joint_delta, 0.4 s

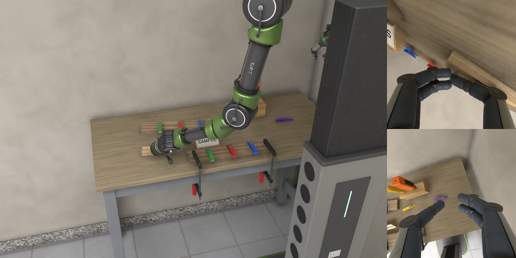R joints 20 -2 130 48 -99 92, 507 -272 361, 50 -5 -87, -21 -98 -6, 25, tips 0 -22 145, 12 20 146, -12 21 146. L joints 49 4 57 49 -23 -151, 491 465 28, 80 -34 -50, 8 88 -46, 0, tips 0 8 129, 12 -9 131, -12 -6 130. Torso joints 824. Base. Camera -956 724 1038, 82 -22 -53, -27 -96 -1

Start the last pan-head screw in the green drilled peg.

R500500500500500500501t500500500i500499500m500500500 L488484547379486633500t500499500i500505497m500500500 B500500500
